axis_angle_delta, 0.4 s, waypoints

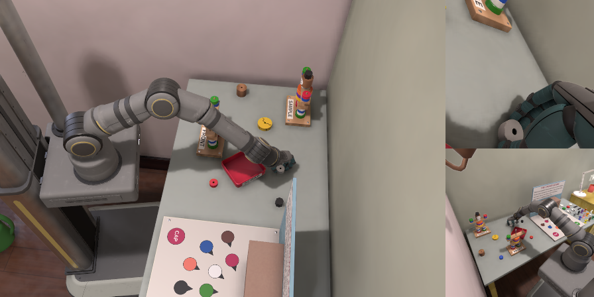R 644 -3 773, 0 0 -100, 94 33 0, 25, tips 13 20 105, 18 57 106, 4 58 105. Base. Camera 399 -717 1961, 4 56 -83, 100 -8 -1

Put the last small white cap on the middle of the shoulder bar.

position: -0.2 0.2 0.9; gripper: 0.8; thumb: 0.0 0.9 -0.2; index: -0.1 -0.7 -0.2; middle: 0.0 -0.2 -0.1
base: 0.0 0.0 0.0
